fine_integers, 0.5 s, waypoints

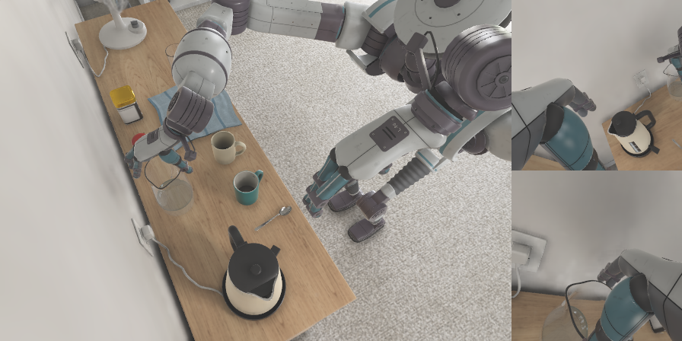R 881 -122 201, -1 0 -100, 91 -42 -1, 119, tips 21 -14 152, 30 130 154, 6 130 155. L 609 257 513, 0 0 -100, -100 0 0, 119, tips 21 14 152, 30 -130 154, 6 -130 154. Camera 870 424 1011, -23 -45 -86, -89 46 0
88128,-12185,20103,-26448,-16932,161,11900,2129,-1364,15189,2995,12962,15359,574,13027,15451,60872,25706,51280,22200,-22228,1,11900,2136,1354,15193,2993,-12958,15360,580,-13009,15449

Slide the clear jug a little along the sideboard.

88132,-12171,19303,-26445,-16926,137,11900,2124,-1353,15192,2995,12462,15459,574,12527,15451,60887,25698,51266,22202,-22228,-3,11900,2136,1354,15193,2993,-12958,15360,580,-13009,15449
